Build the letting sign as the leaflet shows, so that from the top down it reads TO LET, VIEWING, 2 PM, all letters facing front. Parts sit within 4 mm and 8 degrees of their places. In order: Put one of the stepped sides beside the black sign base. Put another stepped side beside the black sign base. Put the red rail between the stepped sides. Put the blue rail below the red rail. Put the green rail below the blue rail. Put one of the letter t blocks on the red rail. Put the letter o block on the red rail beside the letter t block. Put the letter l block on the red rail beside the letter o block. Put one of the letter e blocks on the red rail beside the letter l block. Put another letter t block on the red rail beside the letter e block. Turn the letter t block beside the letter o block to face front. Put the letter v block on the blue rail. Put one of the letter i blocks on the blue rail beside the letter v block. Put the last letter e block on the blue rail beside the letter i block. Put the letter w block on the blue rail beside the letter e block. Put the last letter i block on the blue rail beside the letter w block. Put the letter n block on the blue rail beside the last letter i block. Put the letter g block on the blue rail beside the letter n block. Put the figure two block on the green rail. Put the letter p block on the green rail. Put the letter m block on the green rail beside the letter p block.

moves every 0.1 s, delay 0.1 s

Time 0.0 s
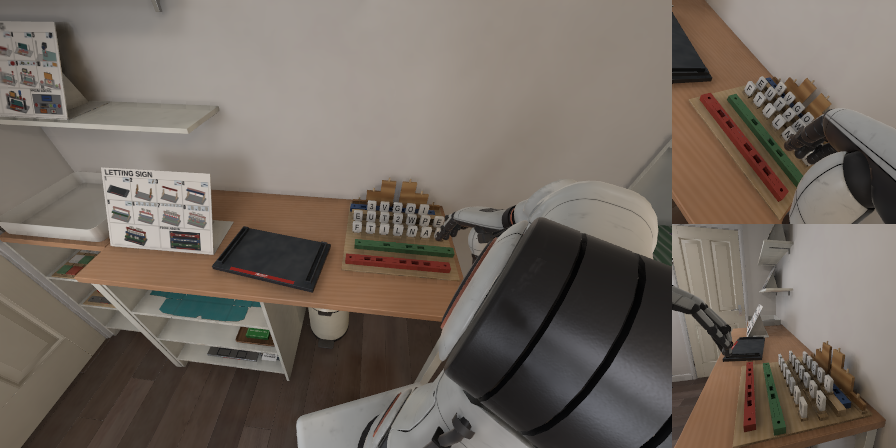C542 R587633372500600500476500597136t521485675i530648677m506649678r482650673l460647646e535533269

hold
Ri499500500m500498500
Ri497500500m500473498r500485502l500497502
Ri494500500m501437479r501441491l502469509
Ri493500499m502423446r502416458l509424494
Rm503445439r503429424l511414454
Rm502477457r501468434l507445436
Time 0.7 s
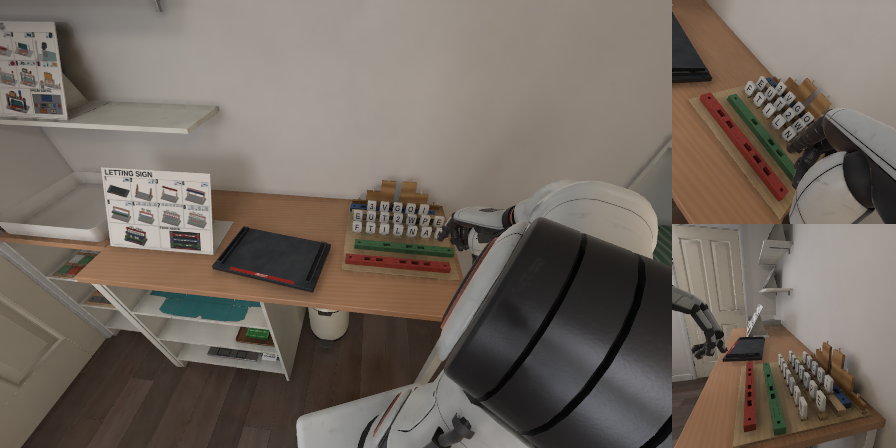C542 R587633372500600500476500597100t521484675i522644678m508567628r484562630l468570638e535533269

Rr501494465l501486451
Rm500498491l499502478
Ri499501500m500500493r501500497l501501492
R496495506t500506501i499496500l501500495
R489487515t500511501i500490500
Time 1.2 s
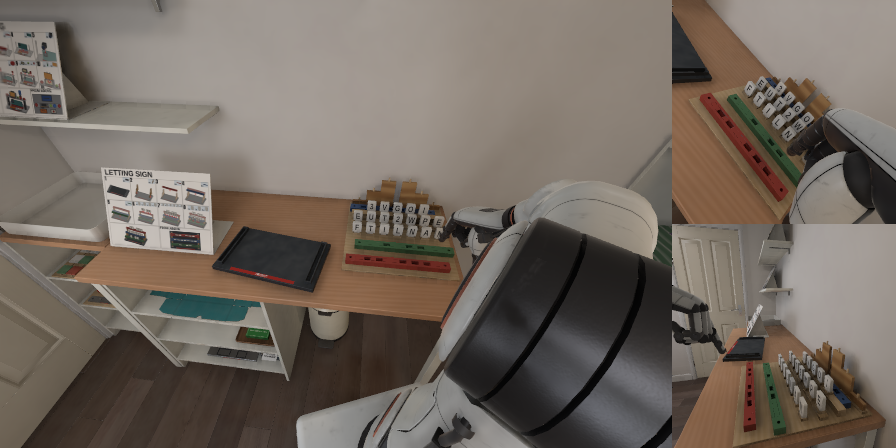C542 R586632373500600500476500597095t521486676i521642678m509562606r486557594l470555586e535533269

R481485527t500513501i500488500
R474490538501500500500t500513500i500489500
R470495545t500513500i500488500
R469498546t500513500i500488500
R469498547502500501500t500513500i500489500
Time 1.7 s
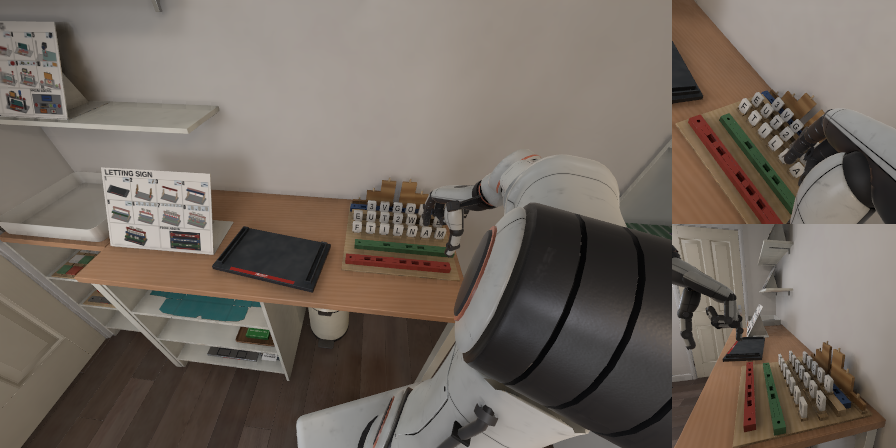C542 R574627390500600500476500597066t522505676i521624678m509562605r486557593l469555584e537533273

R469498546503500501500t500512500i500488500
R469499545t500511500i500488500
R469499545503500501500t500510500i500488500
R468499547t500510500i500488500
R469499546503500501500t500509500i500487500
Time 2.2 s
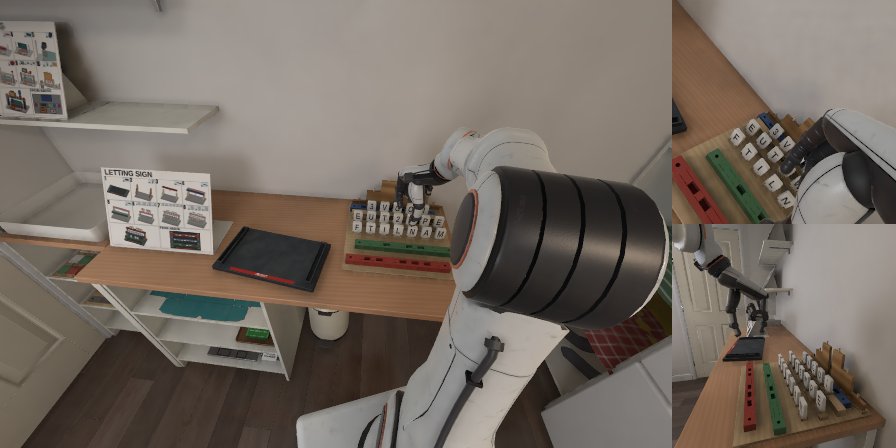C542 R555627418499600500476499597037t522524677i522604678m509562605r486557593l469555584e542536291

R469498545t500510500i500487500
R469498546503500501500t500510500i500487500
R470498545t500511500i500494500
R470499546503500500500t500511500i500494500
R470500544t500510500
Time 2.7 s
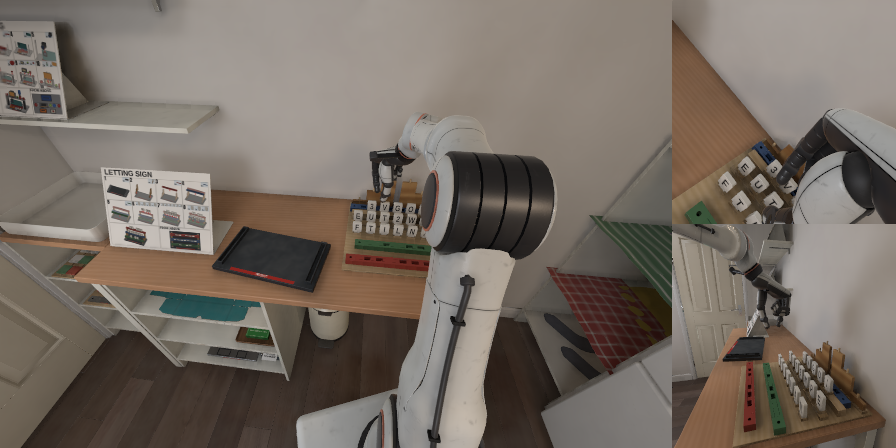C542 R538627444499600502475498597014t522540677i522589679m509562605r486557593l469555584e541543311

R471503542503500501500t500505498i501490497m500500499r500501499l501500499
R477507535t499500500i500499500m500500501r500501500l501500500
R484512524t500501500i500499500m500500501
R492510512t501509498i501494498m500500498r500500498l500501498
R497505504t500501500i500502500m500500499r500500501l500500501
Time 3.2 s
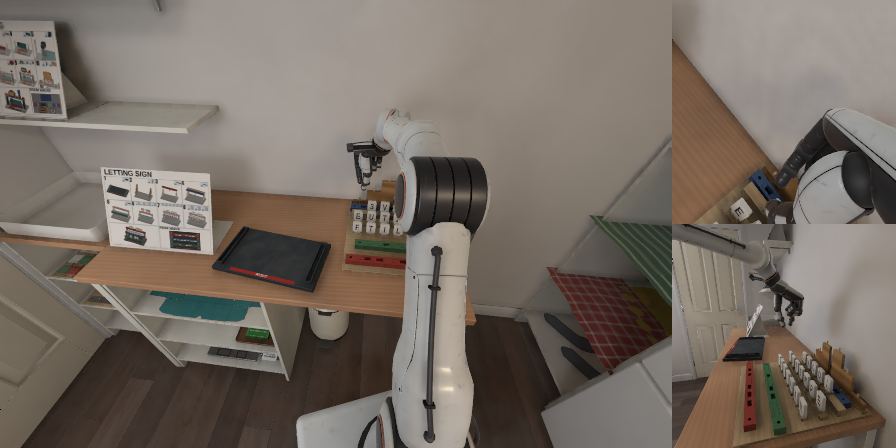C542 R527631459498600503475497597003t522547676i523582677m509562605r486557593l470556584e538552324

Rt499500501m500500501l500500501
Rm500500501
R501499499501500500500
hold
B501500498
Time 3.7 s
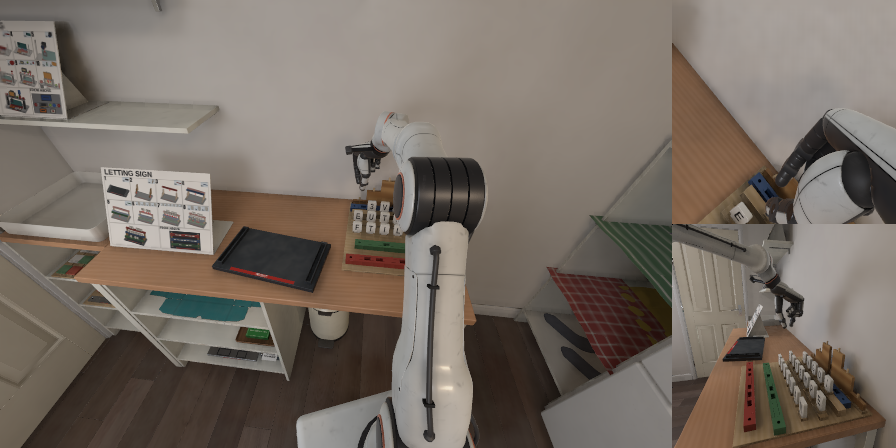C542 R527632460498600505475495597005t521547677i522585678m509562605r486557594l469556585e538551324

B505503489
B512507474
B520512458
B526515445
R500499500 B530517437
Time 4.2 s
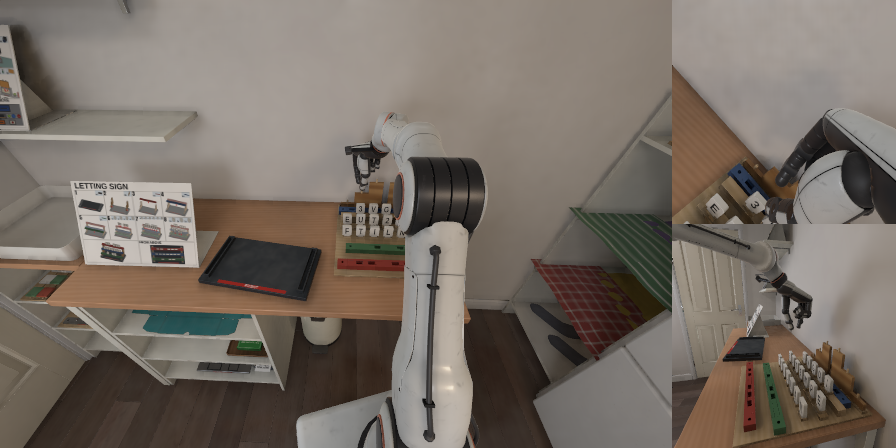C542 R527632460498600505475495597005t521547677i522585678m509562605r486557594l469556585e538551324

B532517433
B531517435
B527515443
B521512453
B513507470
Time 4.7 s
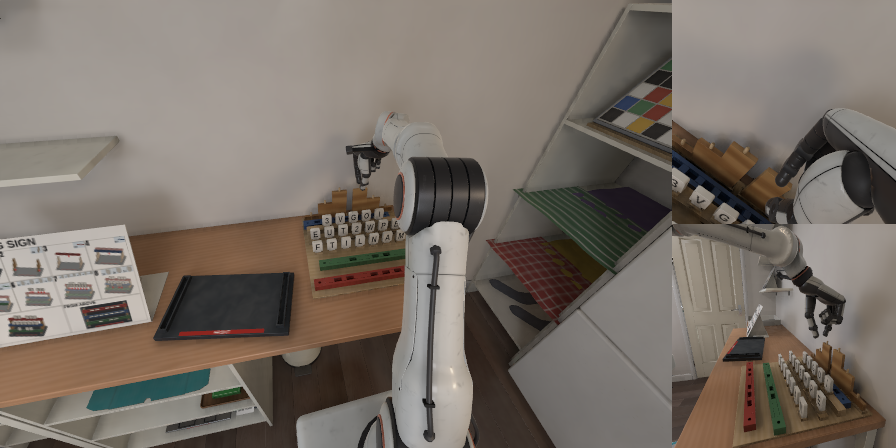C542 R528632460498600504475495597005t521547677i522586678m509562605r486557594l469556585e539551324

B505503487
hold
hold
hold
hold
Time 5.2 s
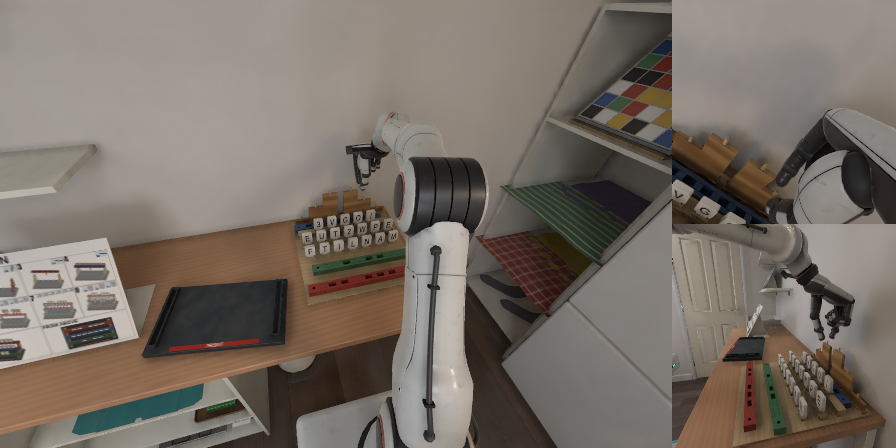C542 R527631460498600505475495597005t521547677i522585678m509562605r486557594l469556585e538551324

R499493504
R498489511
R497501520
R495517527
R495524529
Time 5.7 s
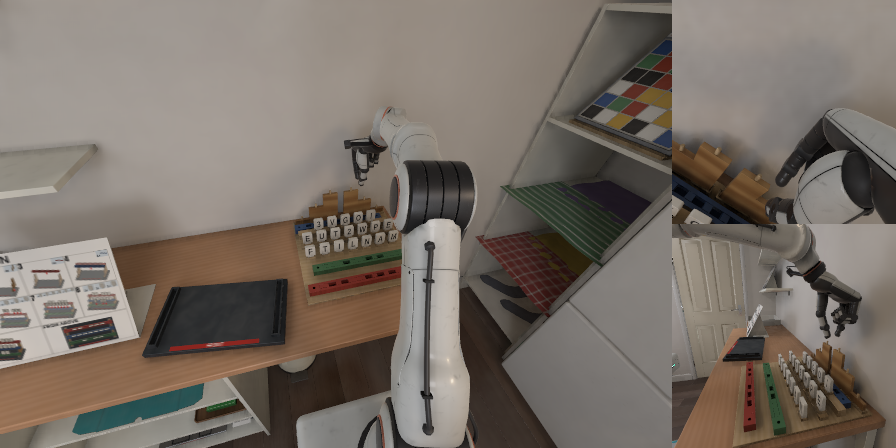C542 R526632468498600504475496597005t521547677i522586678m509562605r486557594l469556585e538558332

R496523524
R498520514
R499517506
R500509501
hold
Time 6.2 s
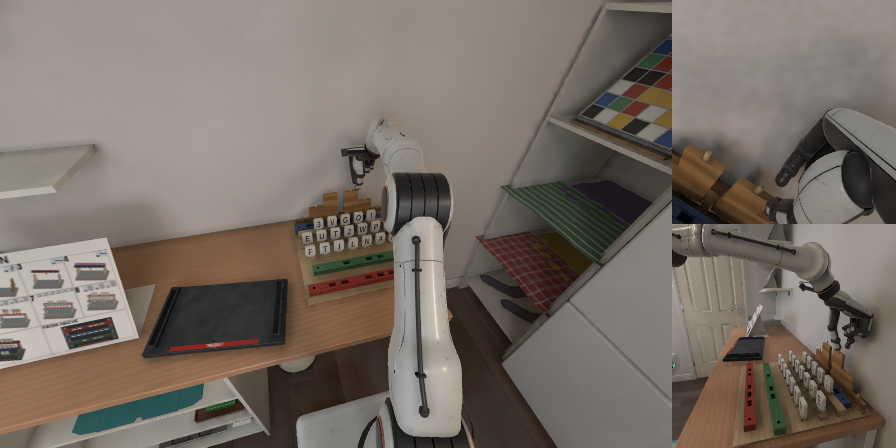C542 R524643475498600504475496597005t521547677i522586678m509562605r486557594l469556585e537566339

R500499499
hold
hold
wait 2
R501498498
hold
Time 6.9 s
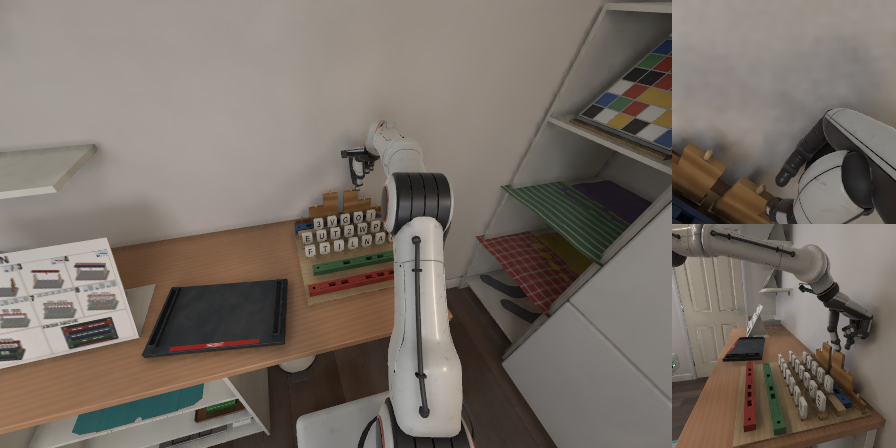C542 R524643476498600505475495597005t521547677i522586678m509562605r486557594l469556585e537565339

hold
hold
R500515499500500499500t501505500i500498500
R501528499t500507500i500496500
R501527499i500496500
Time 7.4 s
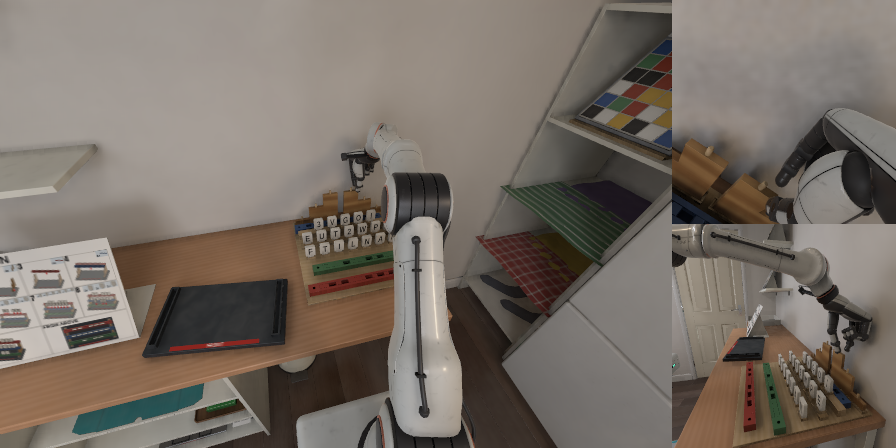C542 R525649475499600504475496597001t521551677i523584678m509562605r486557594l469556585e537567340

R501515499t500506500i500495500
R500505499t501504499i501497499r500500499l501500499
Rt501510496i501490496m500500497r500500496l501500497
Rt502516494i503484494m500499495l501500496
Rt502517494i503484494m500500495r500500496l501501496
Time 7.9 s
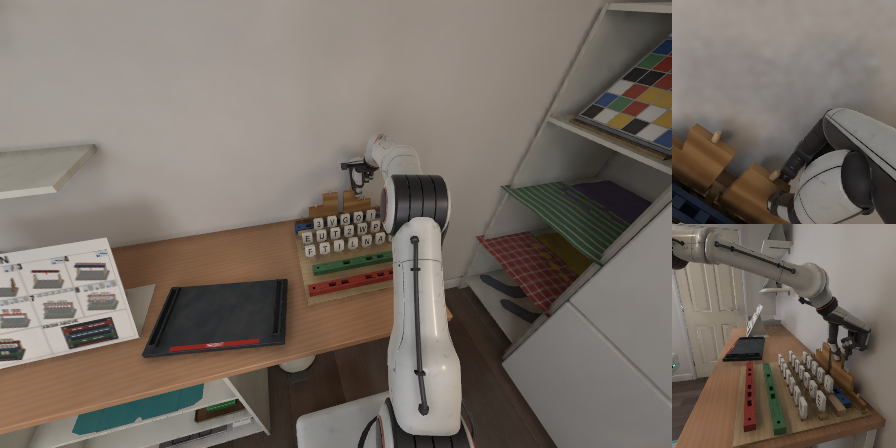C542 R525653476499600505475495597000t521554676i523582678m509562603r486557591l470556582e537568341

Rm500500495r500500496l501501496
R500497499i502484494m500500496r500500496
R500489499m500500496r500501496l500501497
R500478498500501500500m500500496r500501496l500501497
R498464496500506499500
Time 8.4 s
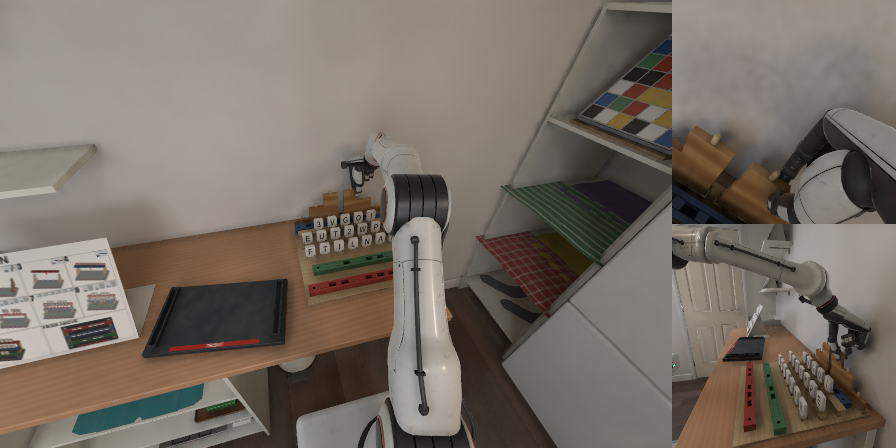C542 R525651475499600504475495597000t521554676i523581678m509562597r486558586l470557577e537567340

R496455492498511499500m500500496r499501496l500501497
R492454482497514498500
R489460471497517498500t502517494m500500496r499501497l500501497
R484470462497518498500m500501497r500502498l500501498
R482481457497518498500
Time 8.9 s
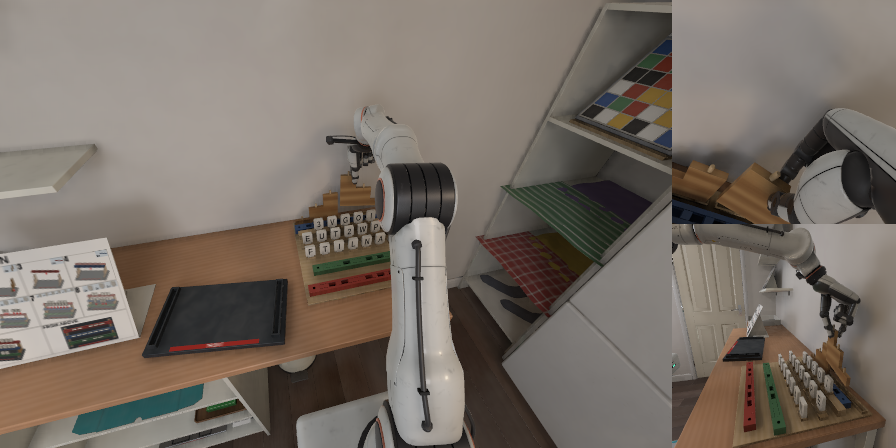C542 R520628464501600501504499600000t521554676i523581678m509563591r486559580l469559573e532554327

R482492457497517498500
R483498457497517498500
R482501457496518498500
R481502459496518498500
R480502460497518498500
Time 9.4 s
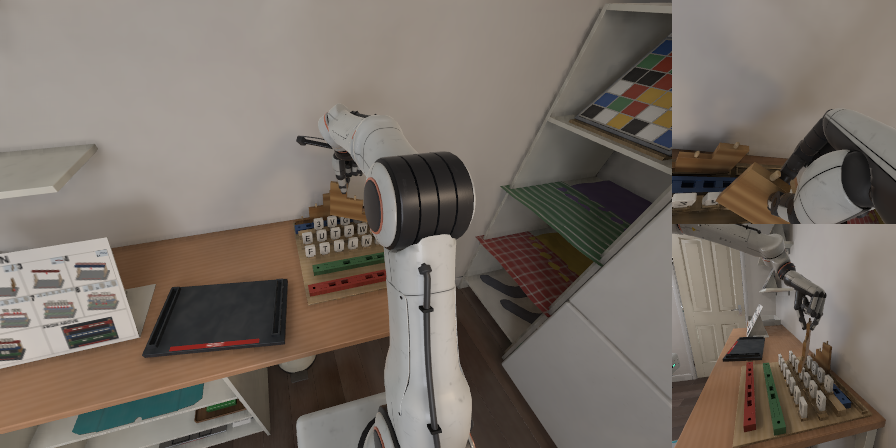C542 R510627441502600497537502593000t521554676i523581678m509564590r486560580l469559572e527544311

R479502462497517498500
R476502463497517498500
R474502466497518498500
R472503467497518498500
R470503469498518498500
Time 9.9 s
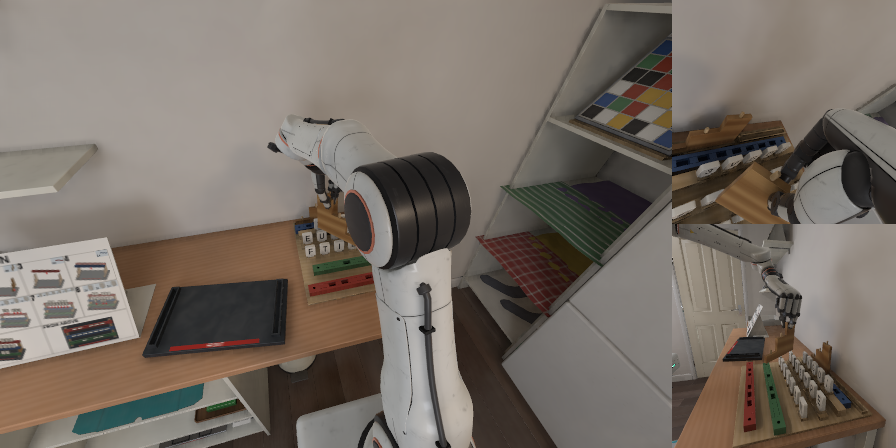C542 R499628424502600495563502578000t521554676i523581678m509564590r486560580l469559572e522542305

R469503470498518498500
R468503469498518498500
R469503468498518498500
R470504465498518498500
R471503463498518498500
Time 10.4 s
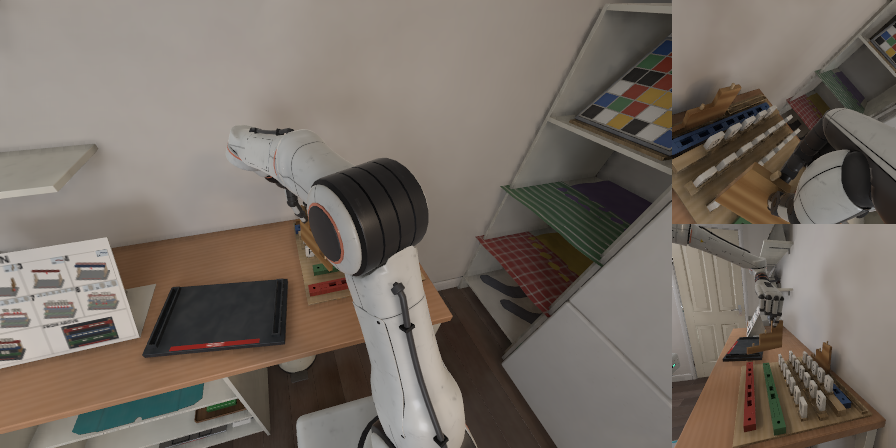C542 R480630406503600494587500549000t521554676i523581678m509564590r486560580l469559572e511545306

R471504460498518498500
R471504459498517498500
R472506457497517497500
R473508456497517497500
R476512460498515497500
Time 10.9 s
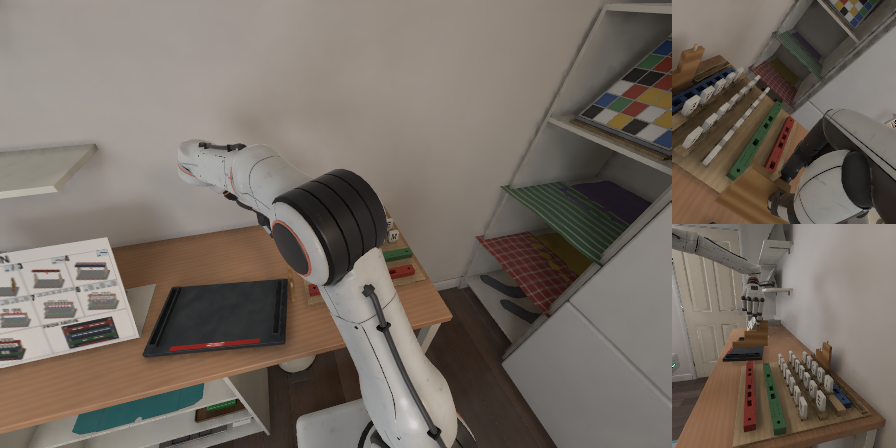C542 R466632386505600492598497522000t521554676i523581678m509564590r486560580l469559572e504547306

R483515472498511498500
R491518483498507499500
R498512492
hold
hold
